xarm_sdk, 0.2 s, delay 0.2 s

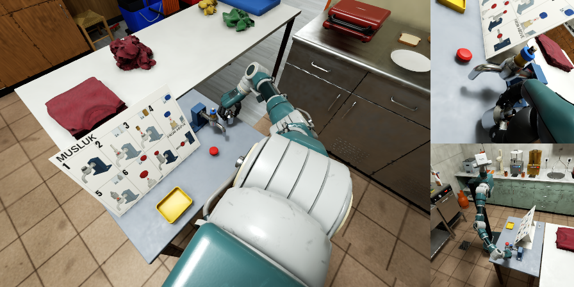R 346 -586 61, -1 -1 -100, 68 73 -1, 33, tips 16 22 124, 24 71 125, 6 70 125, -10 43 56, -22 41 51. Base. Head -57 57. Camera 89 -66 728, 29 -45 -84, -84 -54 0
arm.set_servo_cartesian([346.1, -585.9, 60.5, -179.2, -0.1, 136.9])
arm.set_gripper_position(294)
arm.move_thumb(15.6, 22.2, 124.4)
arm.move_index(23.8, 70.8, 125.3)
arm.move_middle(6.3, 69.9, 125.3)
arm.move_ring(-9.9, 43.4, 55.6)
arm.move_little(-21.8, 41.4, 51.1)
base.move(0.0, 0.0, 0.0)
head.move(-57.3, 57.2)

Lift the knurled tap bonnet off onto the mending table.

arm.set_servo_cartesian([346.5, -585.6, 43.3, -179.1, 0.4, 119.2])
arm.set_gripper_position(165)
arm.move_thumb(17.1, 40.2, 120.4)
arm.move_index(22.5, 62.5, 123.4)
arm.move_middle(6.3, 62.3, 123.2)
arm.move_ring(-10.0, 42.8, 55.7)
arm.move_little(-21.3, 40.9, 51.5)
head.move(-57.3, 57.1)
